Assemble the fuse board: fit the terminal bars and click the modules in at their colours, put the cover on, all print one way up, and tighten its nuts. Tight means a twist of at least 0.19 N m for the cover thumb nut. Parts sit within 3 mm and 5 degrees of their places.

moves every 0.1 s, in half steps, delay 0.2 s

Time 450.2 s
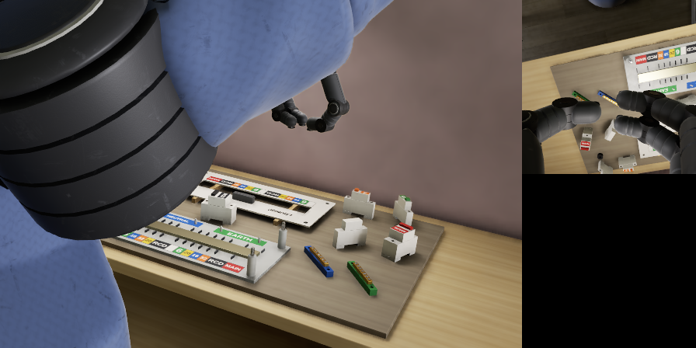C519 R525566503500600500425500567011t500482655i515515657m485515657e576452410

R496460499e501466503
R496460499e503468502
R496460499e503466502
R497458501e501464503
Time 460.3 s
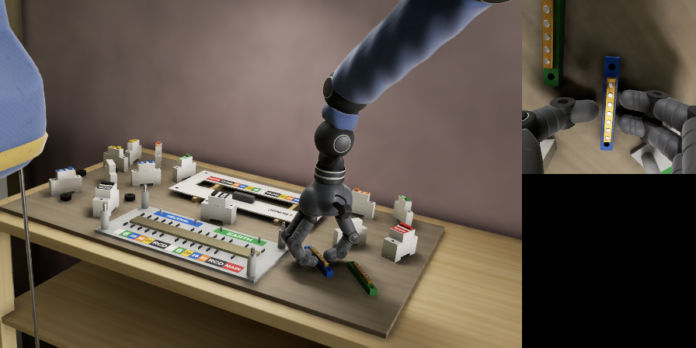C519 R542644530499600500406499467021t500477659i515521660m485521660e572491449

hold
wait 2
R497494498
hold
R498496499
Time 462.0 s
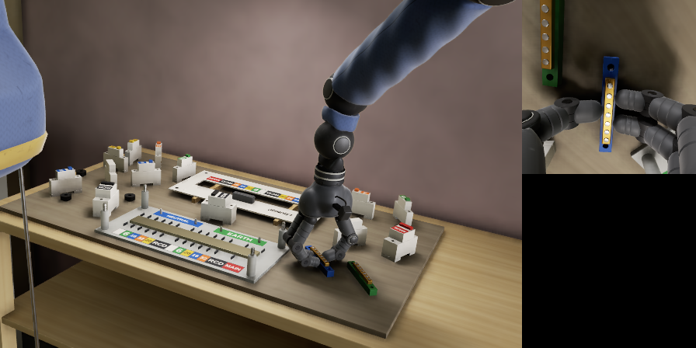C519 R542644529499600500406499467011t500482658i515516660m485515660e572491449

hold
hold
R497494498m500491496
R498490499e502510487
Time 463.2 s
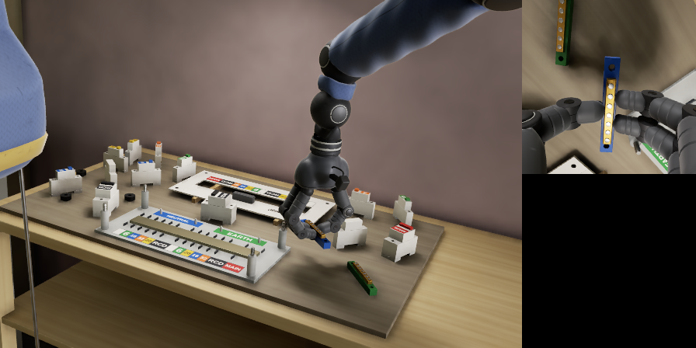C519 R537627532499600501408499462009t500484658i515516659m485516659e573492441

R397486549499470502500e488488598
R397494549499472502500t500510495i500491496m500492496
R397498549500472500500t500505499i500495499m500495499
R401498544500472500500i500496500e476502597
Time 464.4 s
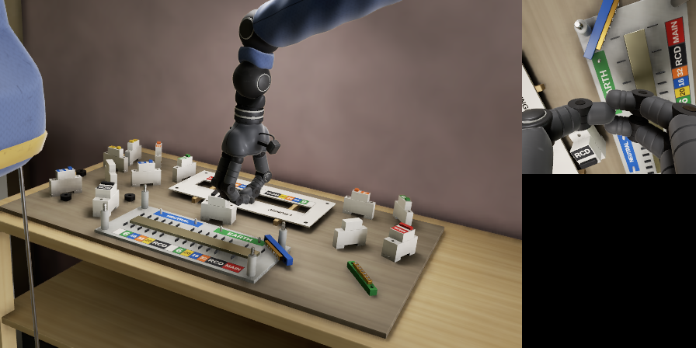C519 R500622550499600500427499431000t500495656i515506658m485506658e566488479

Rt500447527i500555525m500550526
Rt500425520i500580516m500574517
Rt500438506i500561504m500554506
Rt500464495i500534495m500533496
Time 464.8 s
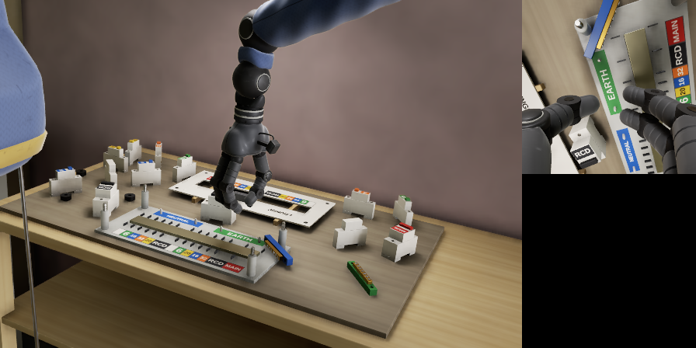C519 R500622550499600500427499431025t500477673i515525675m485524675e566488479

Rt500483495i500513497m500518496
Rt500490496i500506498m500513496
Rt500495498m500507498
R498496496500498500500t500504499i500494499m500496499
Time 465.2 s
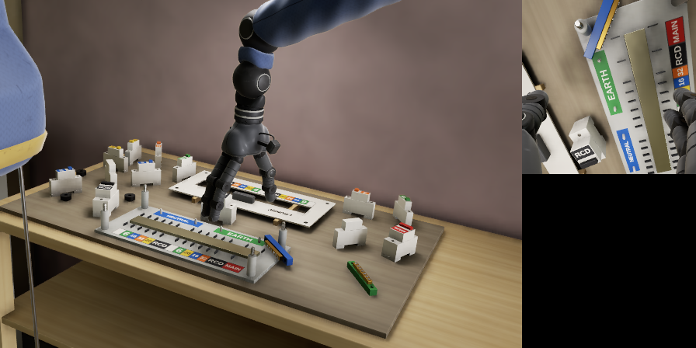C519 R500622550499600500427499431150t500413679i515589679m485583680e566488479

R502496494498490499500t500512500i500488500m500489500
R509496489498478496500t500512500i500489500m500489500
R518496481497462493500i500498500m500498500
R525496473497446491500t500502501i500499501m500499501
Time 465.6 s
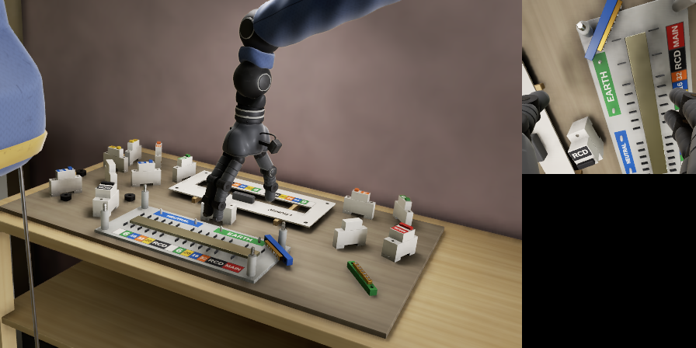C519 R501621549500600499431499427141t500418677i515581679m485581679e566487479

R534496467496434488500t500498499i500496499m500497499e505488482
R538498461494424487500t500500499i500497499m500497499e507486476
R538502461497422486500t500503499i500497499m500498499e510496463
R537512462500426486500t500504501i500498501m500498501e514512447
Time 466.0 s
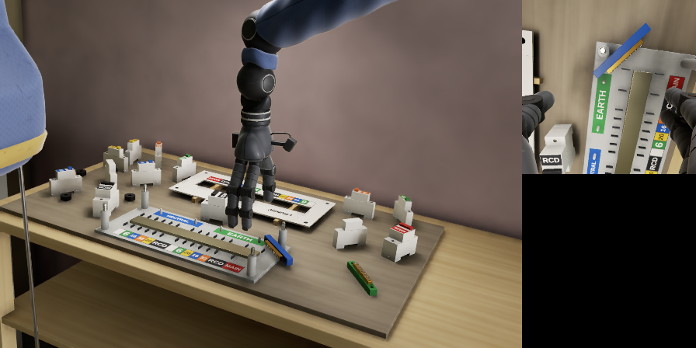C519 R509621543508600499469501405133t500421677i515576679m485577679e567485476

R531528465502436487500t500499500i500499500m500499500e517540435
R524538471502450489500t500502501i500497501m500497501e516550441
R514532486502472494500t500509502i500492501m500493501
R503526495t500501500i500500499m500501500
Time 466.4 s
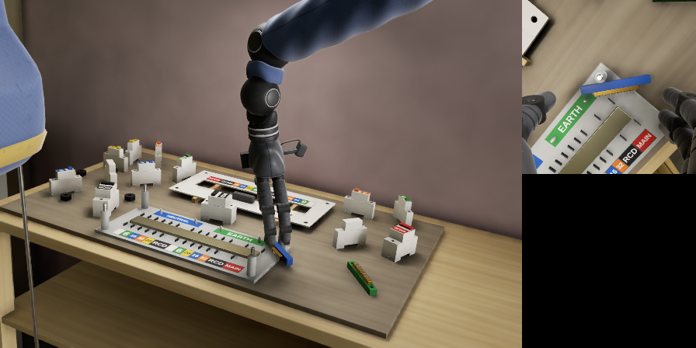C519 R517626536516599505522502402130t500423677i515575678m485575679e570489466

R497508501t500505500i500496500m500496500
Rt500496498i500504499m500503499
Rt500497499
hold
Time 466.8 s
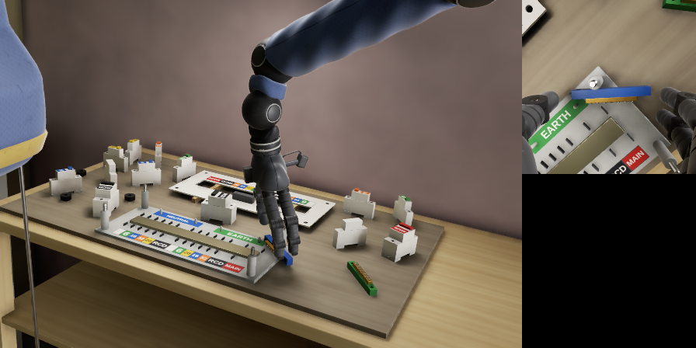C519 R518631535517598507530502405121t500428678i515571678m485572679e570493463

R498500499i500502500
R499506497501500503500
R499512497e505524474
R499520497501500503500e503536473
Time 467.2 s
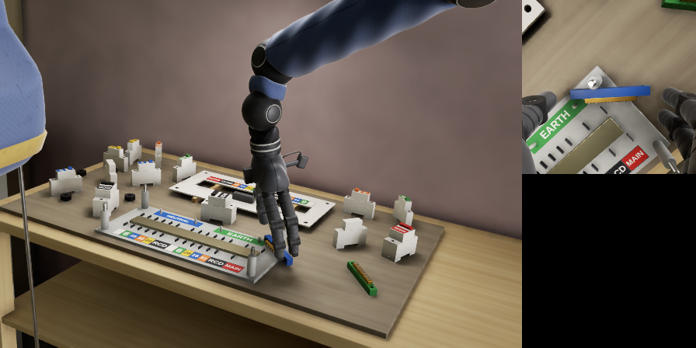C519 R518631534517598507530502404127t500424677i515574678m485574678e570493463

R499524497e500528486
R498520499e498516496
R496514499
hold
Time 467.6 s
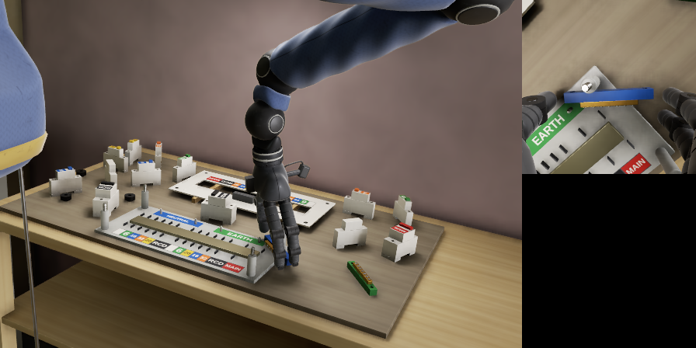C519 R519637534515599507530502405128t500424677i515575678m485574678e571498460

hold
hold
hold
Rt500509501i500490501
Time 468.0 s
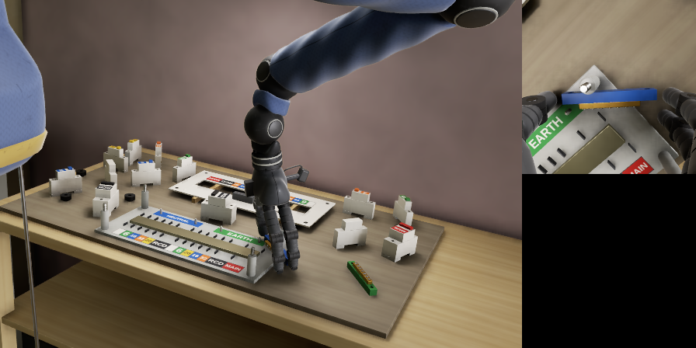C519 R519638534515599507530502405128t500424677i515575678m485574678e571499460

Rt500515503i500488502
Rt500515503i500488502
Rt500515502i500488501
Rt500515501i500488501
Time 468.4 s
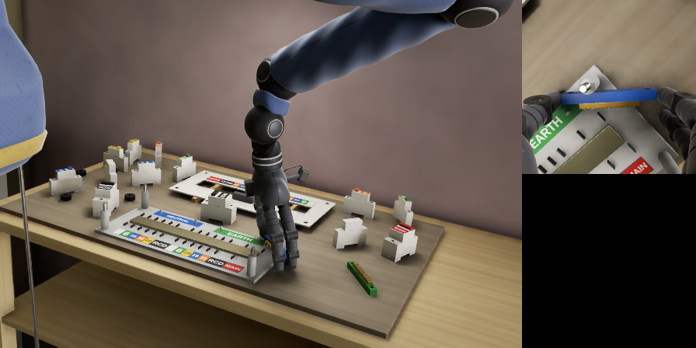C519 R519638534515599507530503405114t500434679i515567679m485574678e571499460

Rt500515501
Rt500515501
Rt500515501
Rt500515501
Rt500515501
hold
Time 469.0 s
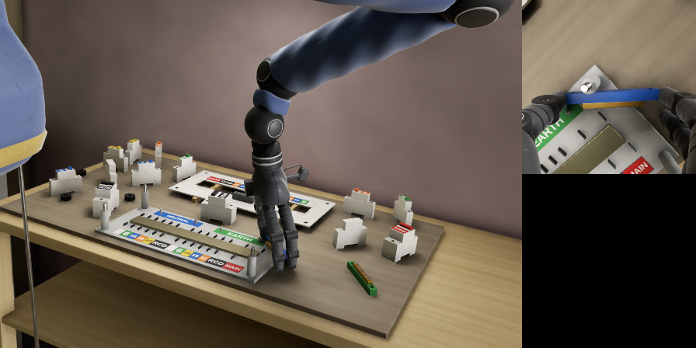C519 R519638534515599508530503405111t500438680i515569679m485574678e571499460

hold
R497496498
R497492498
R497484498
R494476498
R494474498
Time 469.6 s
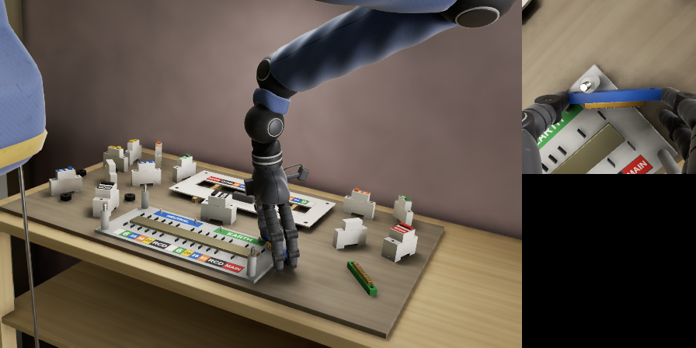C519 R519637534515599508530503405110t500440681i515571679m485574678e571499459

R496472499
R499458497498500503500
R504442493494502508500
R520438484487506523500
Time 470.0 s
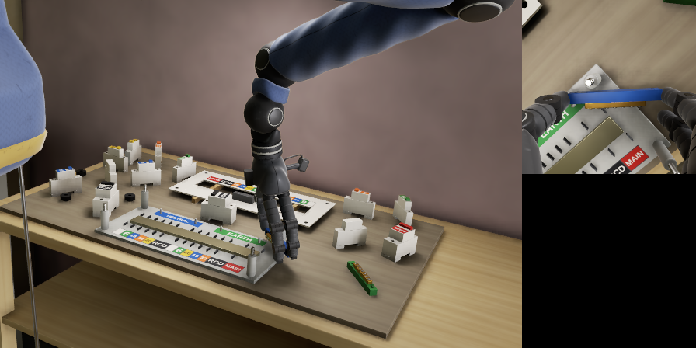C519 R518631534515599507530503405110t500440681i515571679m485574678e571497458

R532446478482508538500
R541464472479510549500
R542482470479510553500e503496445
R542496473481510554500
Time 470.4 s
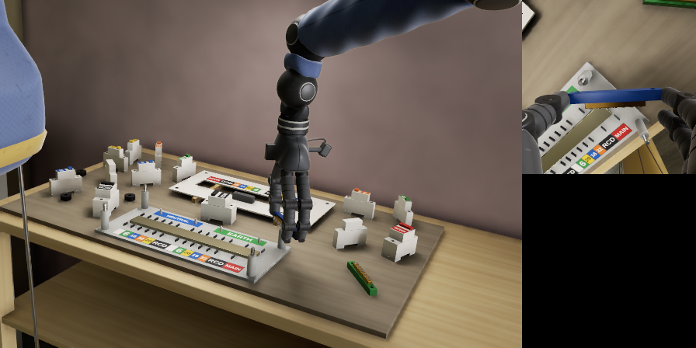C519 R523620530494600497525499403110t500440681i515571679m485574678e572492446

R542506473483510554500
R540516469483510554500
R538522468484510552500
R538534468486510553500
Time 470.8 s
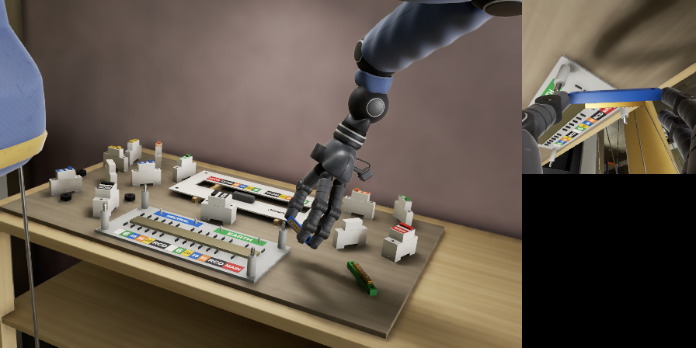C519 R531620523454588486520494402110t500440681i515571679m485574678e573493437

R536544468487510552500
R527552477492508538500
R514554486496506524500
R504540491498502513500
